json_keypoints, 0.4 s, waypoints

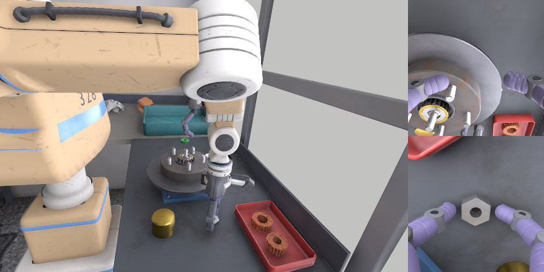R 395 -171 17, 0 0 -100, -47 -88 0, 42, tips 0 -30 146, 0 28 147. L 414 95 141, 0 -12 -99, 100 3 0, 54, tips 0 35 134, 0 -35 134. Base. Camera 238 -574 427, 25 89 -38, 97 -24 8
{"right": {"points": [394.6, -171.6, 136.8, 409.4, -144.3, 16.8, 380.4, -198.6, 16.7], "thumb": [0.0, -29.6, 145.8], "index": [0.0, 28.5, 146.7]}, "left": {"points": [414.2, 108.6, 260.1, 451.1, 95.8, 140.8, 377.6, 93.3, 141.0], "thumb": [0.0, 35.2, 133.7], "index": [0.0, -35.0, 134.5]}, "base": [0.0, 0.0, 0.000]}

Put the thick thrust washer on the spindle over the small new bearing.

{"right": {"points": [395.1, -171.4, 136.5, 409.7, -144.2, 16.6, 380.7, -198.5, 16.5], "thumb": [0.0, -28.9, 145.1], "index": [0.0, 28.6, 146.6]}, "left": {"points": [484.7, 190.0, 158.5, 521.4, 191.7, 38.5, 447.9, 186.7, 38.6], "thumb": [0.0, 35.0, 134.0], "index": [0.0, -35.6, 135.0]}, "base": [0.1, -0.1, 0.000]}
